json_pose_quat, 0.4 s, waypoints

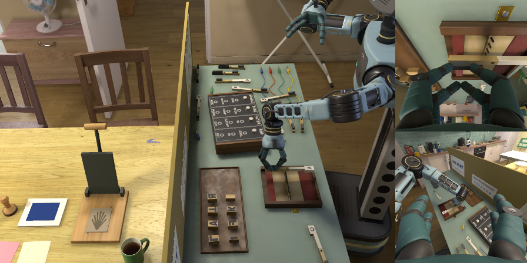R 361 88 483, 29 87 -39, 94 -33 -4, 112, tips 19 -66 131, 19 66 131, -19 66 131, -19 -66 131. L 422 418 89, -9 45 -89, -98 -20 0, 26, tips 19 21 131, 19 -21 131, -19 -8 126, -19 7 127. Base. Camera 417 1523 1264, 19 -72 -67, -97 -22 -4
{"right": {"position": [0.361, 0.088, 0.483], "rotation": [0.332, -0.686, -0.471, -0.443], "gripper": 0.112, "thumb": [0.019, -0.066, 0.131], "index": [0.019, 0.066, 0.131], "middle": [-0.019, 0.066, 0.131], "ring": [-0.019, -0.066, 0.131]}, "left": {"position": [0.422, 0.418, 0.089], "rotation": [0.148, -0.752, 0.615, 0.184], "gripper": 0.026, "thumb": [0.019, 0.021, 0.131], "index": [0.019, -0.021, 0.131], "middle": [-0.019, -0.008, 0.126], "ring": [-0.019, 0.007, 0.127]}, "base": [0.000, 0.000, 0.000]}

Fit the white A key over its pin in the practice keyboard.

{"right": {"rotation": [0.332, -0.686, -0.471, -0.444]}, "left": {"position": [0.422, 0.420, 0.083], "rotation": [0.146, -0.752, 0.616, 0.185], "gripper": 0.012, "thumb": [0.019, 0.011, 0.128], "index": [0.019, -0.006, 0.126], "middle": [-0.019, -0.006, 0.126], "ring": [-0.019, 0.006, 0.126]}}
